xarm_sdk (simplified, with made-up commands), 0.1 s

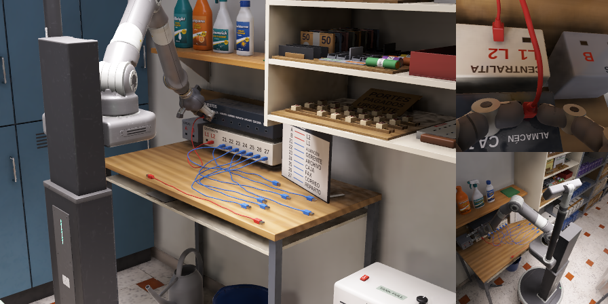R 697 340 967, 69 19 -70, -14 98 13, 11, tips 0 -20 158, 30 122 160, 0 15 160, -30 124 158. Camera -932 -1673 1544, 63 72 -27, 75 -66 0
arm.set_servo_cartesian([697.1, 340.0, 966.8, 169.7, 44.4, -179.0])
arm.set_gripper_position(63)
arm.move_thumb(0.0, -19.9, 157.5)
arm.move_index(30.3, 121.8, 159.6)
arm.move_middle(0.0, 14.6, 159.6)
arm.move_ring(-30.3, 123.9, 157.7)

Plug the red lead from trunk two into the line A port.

arm.set_servo_cartesian([697.6, 339.5, 966.9, 169.7, 44.4, -179.0])
arm.set_gripper_position(0)
arm.move_thumb(0.0, -3.9, 147.5)
arm.move_index(30.3, 113.8, 165.6)
arm.move_middle(0.0, -9.4, 142.6)
arm.move_ring(-30.3, 115.0, 165.7)
